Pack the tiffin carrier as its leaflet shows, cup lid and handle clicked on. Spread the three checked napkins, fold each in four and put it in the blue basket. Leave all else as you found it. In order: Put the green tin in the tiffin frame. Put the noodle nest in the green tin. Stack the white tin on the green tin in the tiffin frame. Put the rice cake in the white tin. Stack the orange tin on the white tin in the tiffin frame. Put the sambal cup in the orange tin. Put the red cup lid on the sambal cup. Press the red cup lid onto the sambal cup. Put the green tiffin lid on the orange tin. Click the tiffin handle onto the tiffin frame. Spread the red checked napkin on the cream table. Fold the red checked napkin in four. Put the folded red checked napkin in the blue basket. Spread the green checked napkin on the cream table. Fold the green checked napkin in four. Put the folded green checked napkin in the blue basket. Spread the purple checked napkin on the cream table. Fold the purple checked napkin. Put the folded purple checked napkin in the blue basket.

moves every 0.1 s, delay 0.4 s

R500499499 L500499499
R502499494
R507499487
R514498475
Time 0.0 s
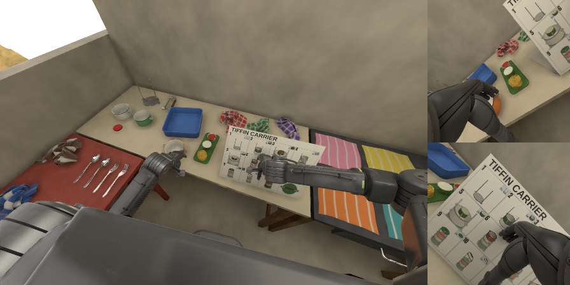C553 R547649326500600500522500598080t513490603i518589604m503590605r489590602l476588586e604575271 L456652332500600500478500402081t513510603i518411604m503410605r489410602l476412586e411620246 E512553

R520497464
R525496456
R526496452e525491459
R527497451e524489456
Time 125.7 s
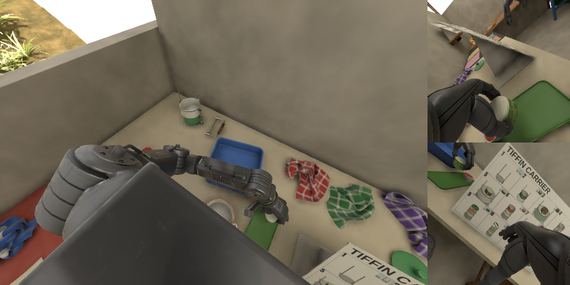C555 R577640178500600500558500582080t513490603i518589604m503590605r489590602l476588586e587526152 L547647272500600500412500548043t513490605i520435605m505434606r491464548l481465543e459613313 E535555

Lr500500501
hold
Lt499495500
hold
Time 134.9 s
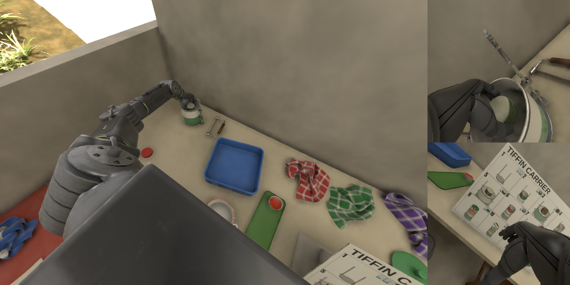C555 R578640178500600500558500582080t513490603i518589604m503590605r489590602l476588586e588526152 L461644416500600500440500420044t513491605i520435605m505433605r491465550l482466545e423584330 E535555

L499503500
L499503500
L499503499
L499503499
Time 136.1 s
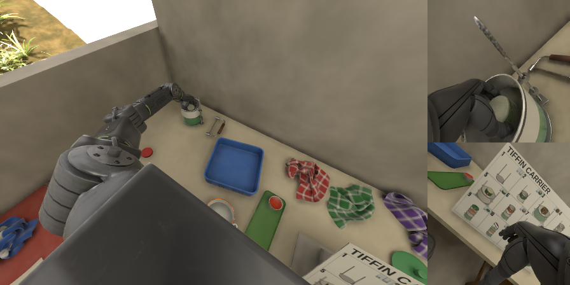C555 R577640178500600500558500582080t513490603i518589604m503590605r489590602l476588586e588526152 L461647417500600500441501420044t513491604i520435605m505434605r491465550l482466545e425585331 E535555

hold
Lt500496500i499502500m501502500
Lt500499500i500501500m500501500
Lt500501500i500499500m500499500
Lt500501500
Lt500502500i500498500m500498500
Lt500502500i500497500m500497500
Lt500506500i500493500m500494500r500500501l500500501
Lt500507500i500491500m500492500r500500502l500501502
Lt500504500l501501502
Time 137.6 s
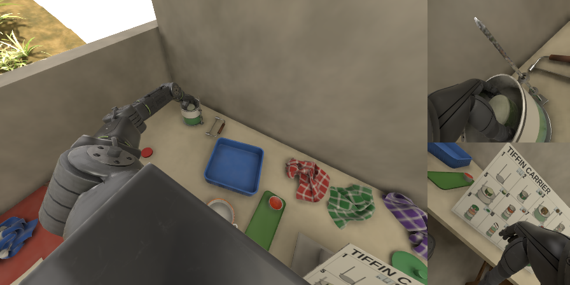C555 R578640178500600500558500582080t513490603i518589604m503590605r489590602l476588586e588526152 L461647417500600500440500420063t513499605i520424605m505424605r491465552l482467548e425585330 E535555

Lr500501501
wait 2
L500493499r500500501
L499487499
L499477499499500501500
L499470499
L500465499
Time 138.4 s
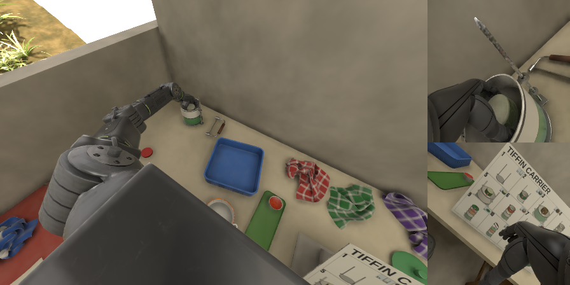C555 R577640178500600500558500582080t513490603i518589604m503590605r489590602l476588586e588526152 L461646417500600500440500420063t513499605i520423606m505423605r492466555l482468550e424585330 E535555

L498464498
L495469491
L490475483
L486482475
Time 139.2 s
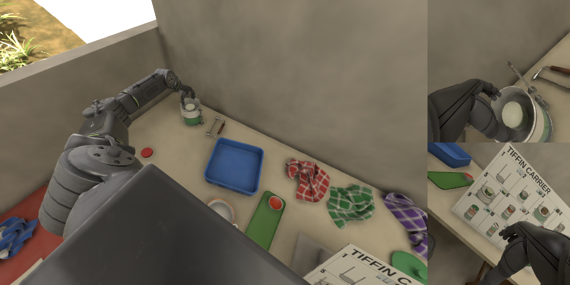C555 R577640178500600500558500582080t513490603i518589604m503590605r489590602l476588586e587526152 L458629412499600500441499420063t513499605i520423606m505423605r492466556l482468550e413576328 E535555

L488496465499503500500
L488497465499504500500
L489497465
L490498470499503500500
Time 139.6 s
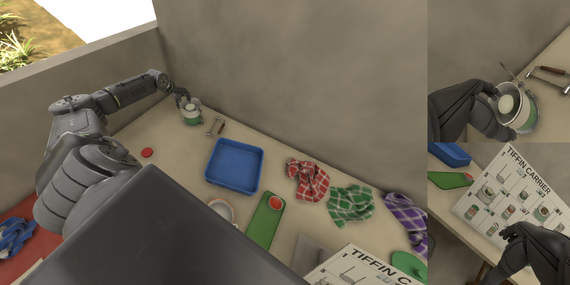C555 R578640178500600500558500582080t513490603i518589604m503590605r489590602l476588586e588526152 L454626402500600501439500421063t513499605i520423606m505423605r492466556l482468550e402567322 E535555

L492498476
L495499485
hold
hold
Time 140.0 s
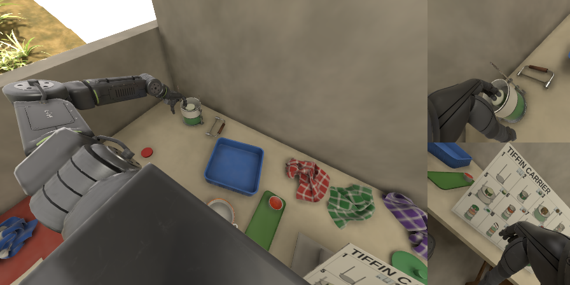C555 R578640178500600500558500582080t513490603i518589604m503590605r489590602l476588586e588526152 L450625391499600500436500423063t513499605i520423606m505423605r492466556l482468550e396553318 E535555

hold
hold
hold
hold
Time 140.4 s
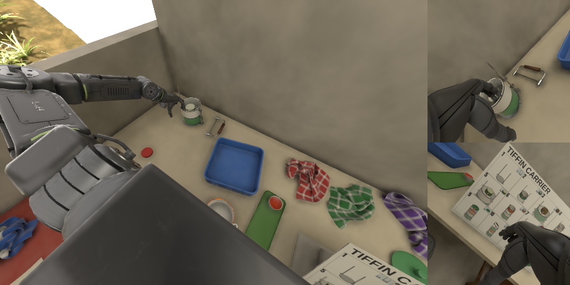C555 R578640178500600500558500582080t513490603i518589604m503590605r489590602l476588586e588526152 L449625387499600500435499424063t513499605i520423606m505423605r492466556l482468550e395547317 E535555

L501500500
L501500501
hold
L500499500
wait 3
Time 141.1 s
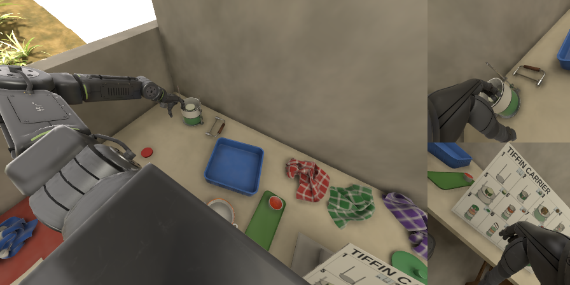C555 R578640178500600500558500582080t513490603i518589604m503590605r489590602l476588586e588526152 L449625387499600499435499424063t513499605i520423606m505423605r492466556l482468550e395548317 E535555

R500498499 L500497500
R500491499e500491500 L500491500e500492500
R500482500e500482500 L500482500e500483500
R500473500e499473500 L500473499e499474499
R500468500e498467500 L500468499e499470499
R500467499e498466501 L500466499e499468499
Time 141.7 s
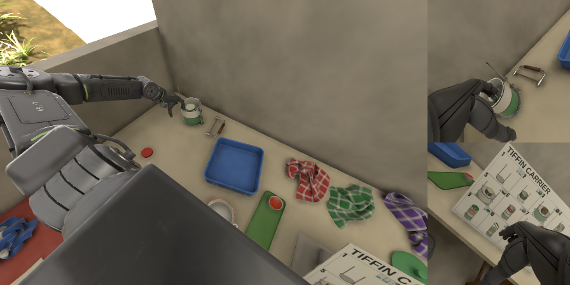C555 R578640178500600500558500582080t513490603i518589604m503590605r489590602l476588586e587525152 L449625388499600499435499424063t513499605i520423606m505423605r492466556l482468550e395547317 E535555

R500471499e499470500 L500470499e500471500
R500476499e501476500 L500475499e500474500
R500483500e504484499 L500483499e500481501
hold
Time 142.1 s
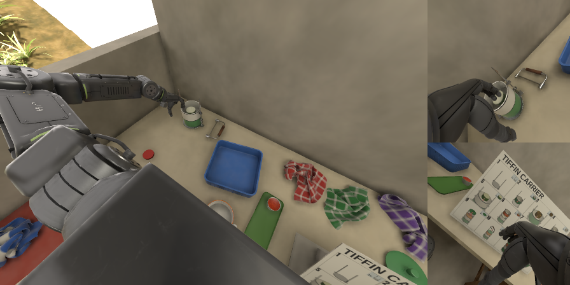C555 R578639178500600500558500582080t513490603i518589604m503590605r489590602l476588586e587523152 L449624388499600500435499424063t513499605i520423606m505423605r492466556l482468550e395546317 E535555

hold
hold
hold
hold
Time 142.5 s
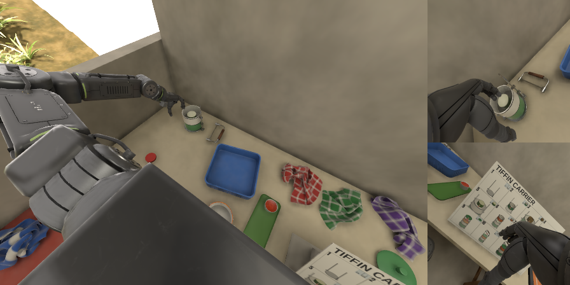C555 R578639178500600500558500582080t513490603i518589604m503590605r489590602l476588586e588525152 L449625387499600499435499424063t513499605i520423606m505423605r492466556l482468550e395547317 E535555

Lt500501500i499498500
Lt500504500i499494500m499497500r500501509l500500502
Lt500508500i498491500m499492501r499493531l501500519
Lt500510499i498491499m498489500r496465545l498482538
Li499494499m499491500r498446535l493454536
Lt500504499r499458517l493450518
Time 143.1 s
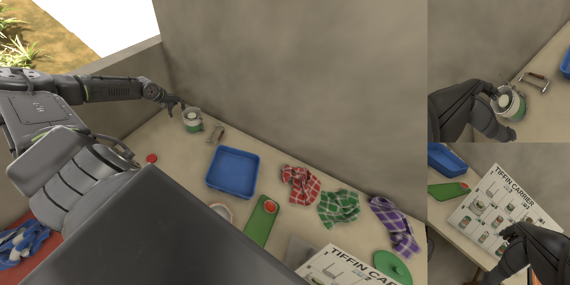C555 R578640178500600500558500582080t513490603i518589604m503590605r489590602l476588586e588526152 L449626387499600499435499424066t512500605i520421606m505422605r492467558l482468550e395548317 E535555

Lr501473501l496463499
R500500499 Lr500489498l500485495
Lt500498501i500502501m500502500r500498498l501507502
L504502493500501499500t500493501i500508501m500508500r500508499l501508503
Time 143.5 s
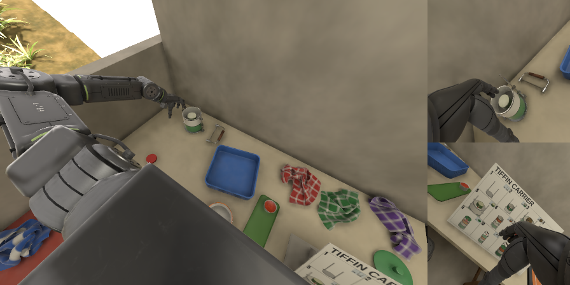C555 R578640178500600500558500582080t513490603i518589604m503590605r489590602l476588586e588526152 L449626387499600499435499424081t512510604i518412605m504411606r489421604l477430592e395548317 E535555

L510506486t500489501i500512501m500511500r500512500l500505503
L518512475t500489501i500511500m500511500r500512500l500505501
L524517466i500509499m500511499r500512500l500508501
L528520460t500496499i500510500m500512500r500511500
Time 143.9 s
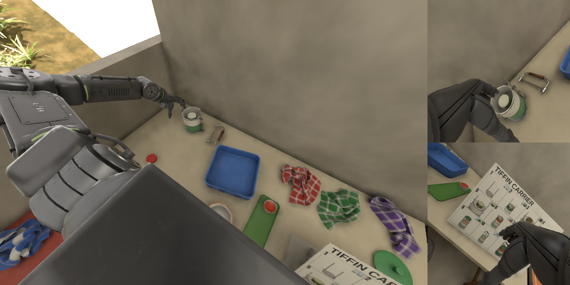C555 R578640178500600500558500582080t513490603i518589604m503590605r489590602l476588586e588526152 L449626387499600499435499424081t512508604i518415606m504413606r489415602l477423591e395548317 E535555

L530520458t500496498i500504500m500510500r500505500l500504500
L531520457t500493499i500505500m500505500r500503500
L531520457t500501500i500501500m499500500
L530521457501499499500t500497500i500505499m500502499
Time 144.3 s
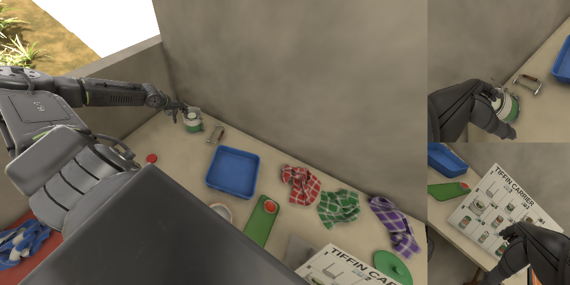C555 R578640178500600500558500582080t513490603i518589604m503590605r489590602l476588586e588526152 L456631378500600499435499424056t513497605i518429605m504428605r489431602l477431592e395548317 E535555

L530521458t500496500i500502500m500501500
L530521458t500495500i500501500
L531521457t500499500
L530519457t500496500i500502500m500502500
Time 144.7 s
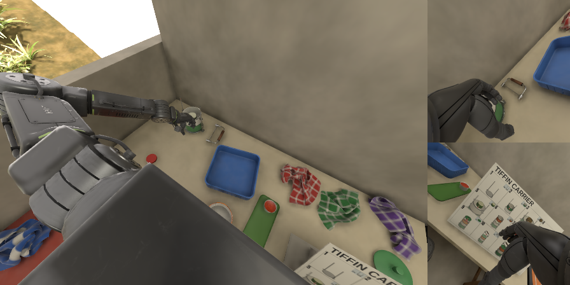C555 R578640178500600500558500582080t513490603i518589604m503590605r489590602l476588586e588526152 L466638363500600500435500424048t512494605i518434605m503433605r490433602l477432592e395553317 E535555

L530517456t500498500i500499500m500501500
L529514455t500496500i500501500
L529513453t500499500i500499500m500499500
L528512453
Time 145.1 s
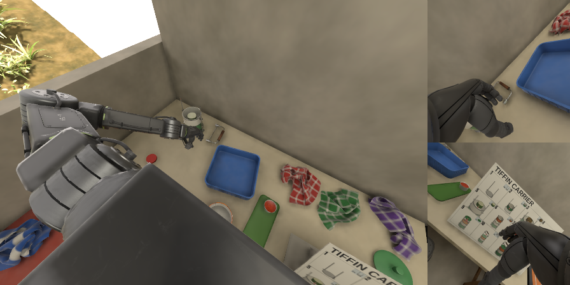C555 R578640178500600500558500582080t513490603i518589604m503590605r489590602l476588586e588526152 L477645349500600501435501424042t513489605i518435605m504434605r490433602l477432592e397565317 E535555

L528512453
L528512453
L528512453
L528512453
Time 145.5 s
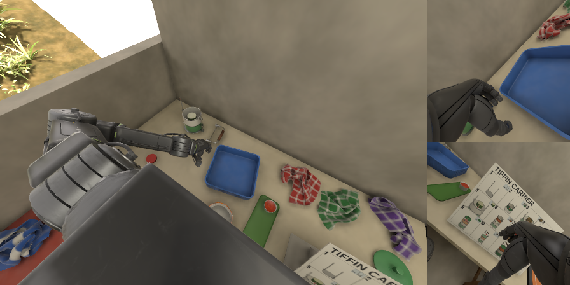C555 R578640178500600500558500582080t513490603i518589604m503590605r489590602l476588586e588526152 L486650334500600500435501424040t513487605i518435605m504434605r490433602l477432592e400579315 E535555

L528511453
L523510451e522539478
L516508450
L506507448
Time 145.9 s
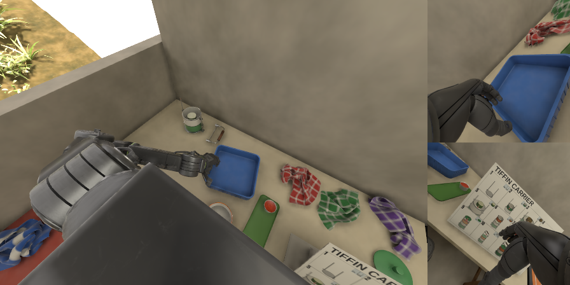C555 R578640178500600500558500582080t513490603i518589604m503590605r489590602l476588586e588526152 L496654318501600501435501424040t513487605i518435605m504434605r490433602l477432592e406594310 E535555

L498505447
L493504446e495518452
L492503445e490516438
L491503444e487512426
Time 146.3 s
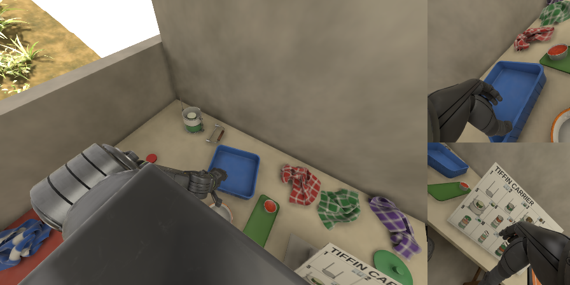C555 R577640178500600500558500582080t513490603i518589604m503590605r489590602l476588586e587526152 L502657302500600501435501424040t513487605i518435605m504434605r490433602l477432592e412606301 E535555

L491503445e487504422
L488505446e486495424
L486507448e485487431
L485508457e486485449
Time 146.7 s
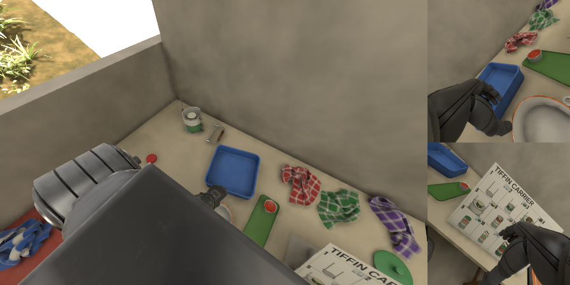C555 R577640178500600500558500582080t513490603i518589604m503590605r489590602l476588586e587526152 L500658283501600500435501424040t513487605i518435605m504434605r490433602l477432592e410612283 E535555

L486508467
L490505480
hold
hold
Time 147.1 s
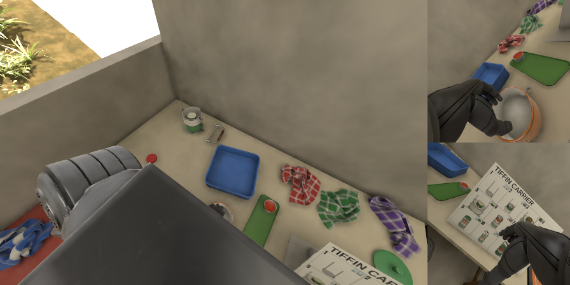C555 R577640179500600500558500582080t513490603i518589604m503590605r489590602l476588586e588526153 L496660266500600501435501424040t513487605i518435605m504434605r490433602l477432592e405609261 E535555

hold
hold
hold
hold
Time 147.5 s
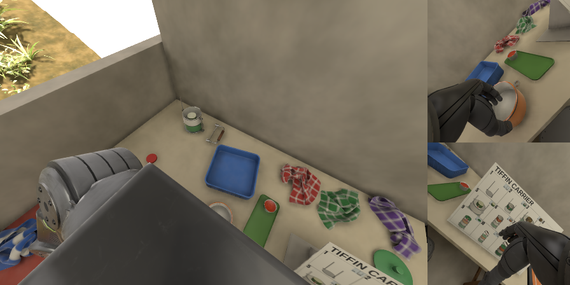C555 R578640178500600500558500582080t513490603i518589604m503590605r489590602l476588586e588526153 L493661261501600501435501424040t513487605i518435605m504434605r490433602l477432592e403607256 E535555

L499501502
hold
L499501502
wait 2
L499504502
L499508503
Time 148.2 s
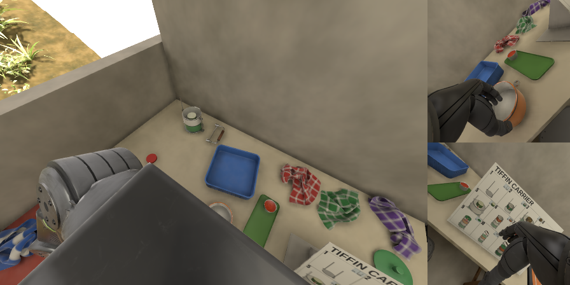C555 R577640178500600500558500582080t513490603i518589604m503590605r489590602l476588586e587526152 L493662261501600500435501424040t513487605i518435605m504434605r490433602l477432592e403607257 E535555

L499514504
L500518504500500501500
L500521503
L500522502
L499522502
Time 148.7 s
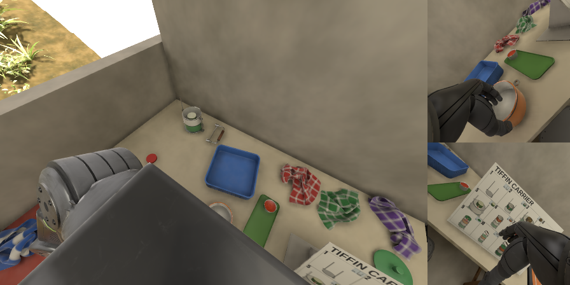C555 R577640178500600500558500582080t513490603i518589604m503590605r489590602l476588586e587526153 L493663261501600501435501424040t513487605i518435605m504434605r490433602l477432592e403607257 E535555

L500521502
L499519501
L499515501
L499509501
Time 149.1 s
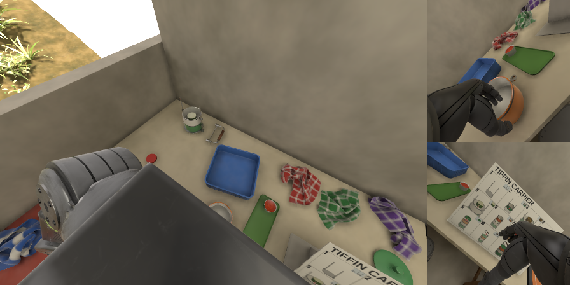C555 R577640178500600500558500582080t513490603i518589604m503590605r489590602l476588586e587526152 L493670262500600501435500424040t513487605i518435605m504434605r490433602l477432592e405609257 E535555

hold
hold
hold
Lt500497500i500503500m500503500r500503500l500503500
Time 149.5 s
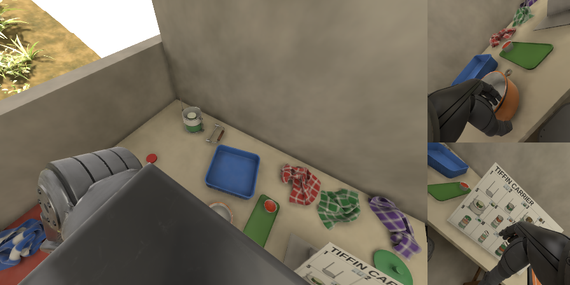C555 R577640178500600500558500582080t513490603i518589604m503590605r489590602l476588586e587526152 L493676262500600501435500424040t513487605i518435605m504434605r490433602l477432592e406610257 E535555

Lt500495500i500505500m500505500r500505500l500505500
Lt500495500i500505500m500505500r500505500l500505500
Lt500495500i500505500m500505500r500505500l500505500
Lt500496500i500505500m500505500r500505500l500505500
Lt500496500i500505500m500505500r500505500l500505500
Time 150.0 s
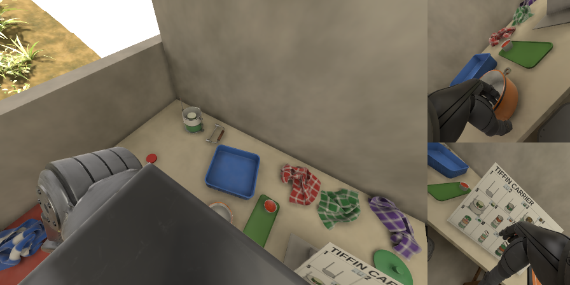C555 R577640178500600500558500582080t513490603i518589604m503590605r489590602l476588586e587526152 L493677262500600501435500424035t513485605i518437605m504437605r490436602l477435592e406610258 E535555

Lt500495500i500505500m500505500r500505500l500505500
Lt500495500i500505500m500505500r500505500l500505500
Lt500495500i500505500m500505500r500505500l500505500
Lt500495500i500505500m500505500r500505500l500505500
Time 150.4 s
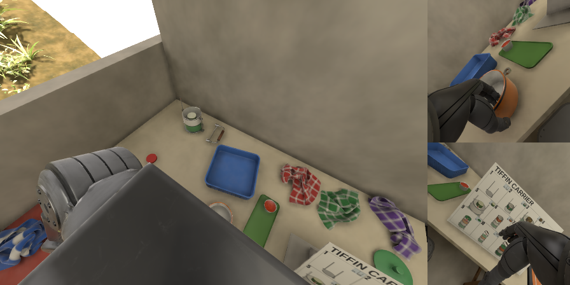C555 R577640178500600500558500582080t513490603i518589604m503590605r489590602l476588586e587526152 L493677262500600501435500424024t513479605i518443605m504443605r490442602l477441592e406610258 E535555

Lt500495500i500505500m500505500r500505500l500505500
Lt500495500i500505500m500505500r500505500l501505500
Lt500495500i500506500m500505500r500505500l501505500
Li500506500m500505500r500505500l500505500
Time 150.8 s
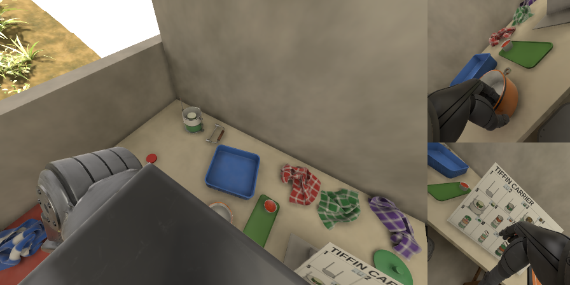C555 R577640178500600500558500582080t513490603i518589604m503590605r489590602l476588586e587526152 L493677262500600501435500424012t513474605i518449605m504449605r490448602l476447592e406610258 E535555

Li500504500m500501500r500506500l500501500
Lt501481492i499509495m500503497r500505500l500502499
Lt504466481i498517490m500507495l501502499
Lt504465479i498518490r501505497
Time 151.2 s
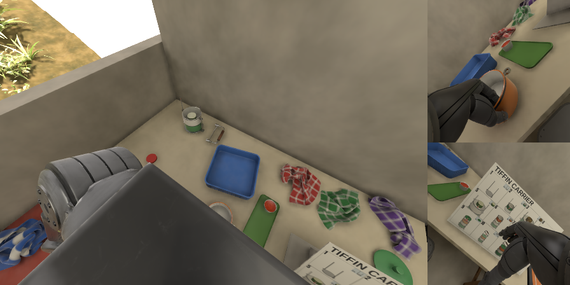C555 R577640178500600500558500582080t513490603i518589604m503590605r489590602l476588586e587526153 L493677262500600501435500424003t513470605i518454606m504455605r489454602l477452592e406610258 E535555

Lt503470483r501507497
Lt502472484i498520490
Lr501505497
Lr502506497
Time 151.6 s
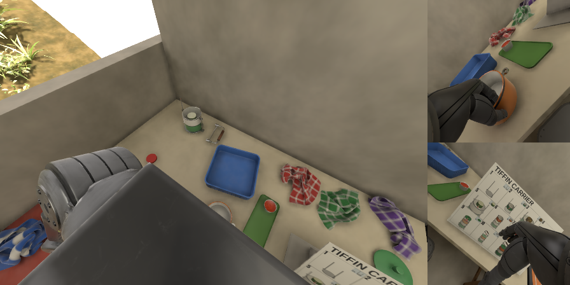C555 R577640178500600500558500582080t513490603i518589604m503590605r489590602l476588586e587526152 L493677262500600501435500424000t515466604i518454606m503457603r489457603l477454592e406610258 E535555

hold
Lt501472484m501505498r501504498
hold
L500498500
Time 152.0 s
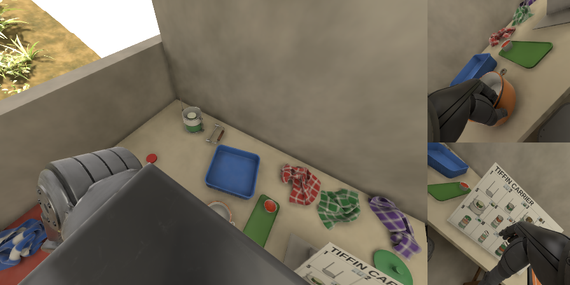C555 R577640178500600500558500582080t513490603i518589604m503590605r489590602l476588586e587526152 L493677262500600501435500424000t515466604i518454606m503458603r489459602l477455591e406610258 E535555

L500493500
L500486500
L499480500
L500475501t500472485e495496502
L501473503
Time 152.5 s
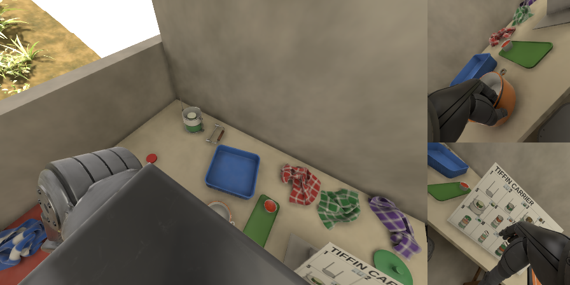C555 R577640178500600500558500582080t513490603i518589604m503590605r489590602l476588586e587526152 L493676262500600501435500424000t515466604i518454606m504458604r490459602l477455591e406610257 E535555

L502472506t500469481i498524487m500507496r501505497
L504473509t501466478i498526486m500508496l501502500
L505473511t502463475i498528484m501509495r501506497e499497491
L505474512r501505497l501502499e500497484
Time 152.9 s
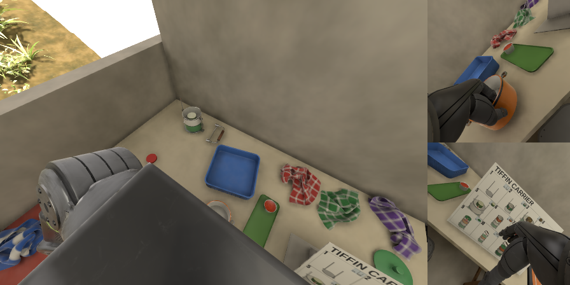C555 R577640178500600500558500582080t513490603i518589604m503590605r489590602l476588586e587526153 L493670262500600500435500424000t515465604i517453606m504458604r490459602l477454591e405608258 E535555

L505476511l500502499e501496480
L504480509t501464475e502497483
L502486506e502498488
L501492504e501499493
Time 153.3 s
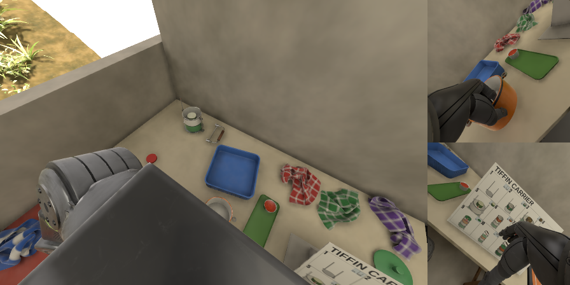C555 R577640178500600500558500582080t513490603i518589604m503590605r489590602l476588586e588526152 L494661265500600500435500424000t515465604i517454606m503458604r490459602l478455592e404608256 E535555

L500497503
hold
hold
Lt500464476i498528483r500504498l501502500
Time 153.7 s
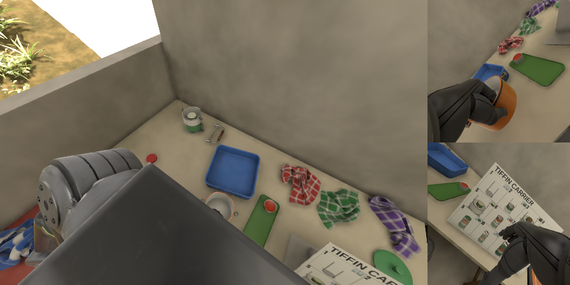C555 R577640179500600500558500582080t513490603i518589604m503590605r489590602l476588586e587526153 L496654267500600500435500424000t516465603i517454606m504458604r490460601l477456591e405607251 E535555

L500500502
L503499508501501499500
L506497517502503498500
L511495529503505497500t499464475r501505498l501503499
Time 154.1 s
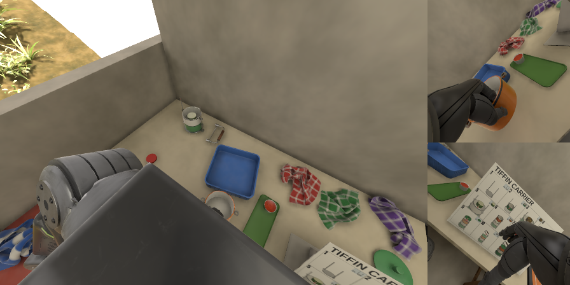C555 R577640178500600500558500582080t513490603i518589604m503590605r489590602l476588586e587526152 L496654268500600500435500424000t515465603i517454606m504458604r490460601l478456591e405607251 E535555

L514494539504507496500
L517493544505508496500
L518493546506508496500
L518492547506508495500e508509542
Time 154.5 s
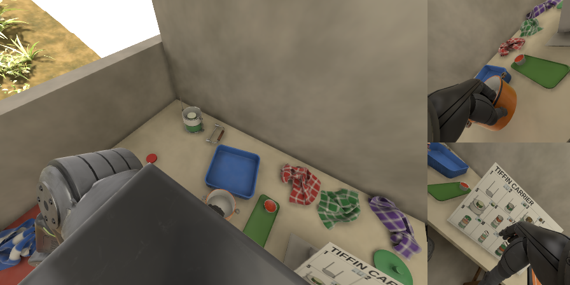C555 R577640179500600500558500582080t513490603i518589604m503590605r489590602l476588586e587526153 L498653272501600502433502426000t515465604i517454606m504458604r489460602l478456592e405608254 E535555

L518492547506508495500t498464476r502505498e508506544
L518492547506508495500
L517492547506508496500
L512491547504507496500
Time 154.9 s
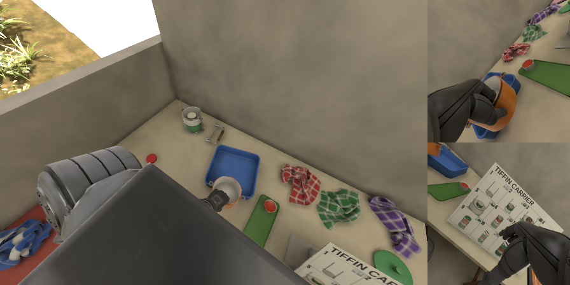C555 R577640178500600500558500582080t513490603i518589604m503590605r489590602l476588586e587526152 L504651287506600507427510432000t515465604i517454606m504458604r489460602l478456592e408612266 E535555

L506490548503505497500
L500487548
L496486549
L494485549
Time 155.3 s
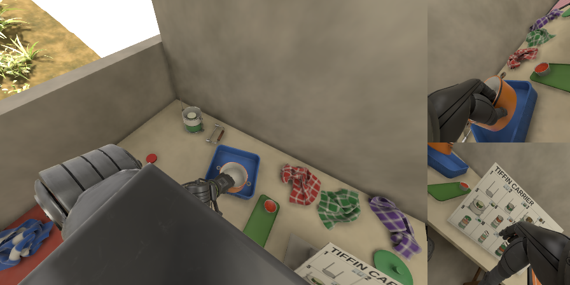C555 R577640178500600500558500582080t513490603i518589604m503590605r489590602l476588586e587526152 L510649302512599513422517440000t515465604i517454606m504458604r490460602l478456592e411613281 E535555

L493486549t497465476r500505497l502503499
L493485549
L493486548
L493485548
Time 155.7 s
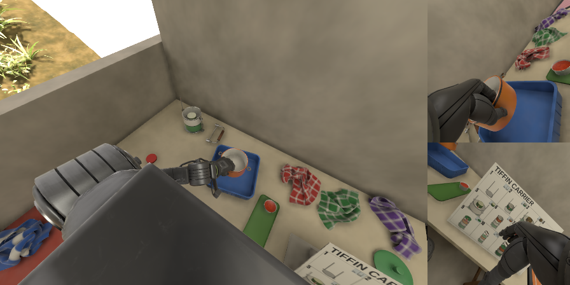C555 R577640178500600500558500582080t513490603i518589604m503590605r489590602l476588586e587526152 L510645318514598513420519442000t515465604i517454606m504458604r491460602l478457592e410608293 E535555

L493486548
L493485549
L493485549
L493485548
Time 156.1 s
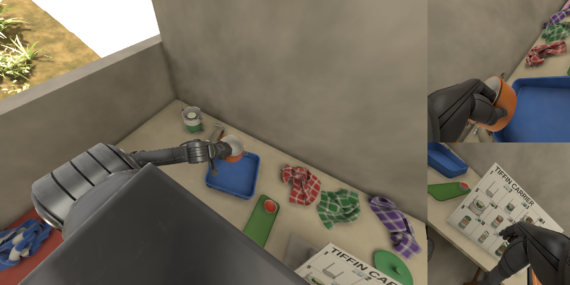C555 R577640178500600500558500582080t513490603i518589604m503590605r489590602l476588586e587526152 L508640336514598513420519442000t515465604i517454606m504458603r489460602l479457592e409602304 E535555

L490485547
L484482543
L477479538l500502499
L471477535
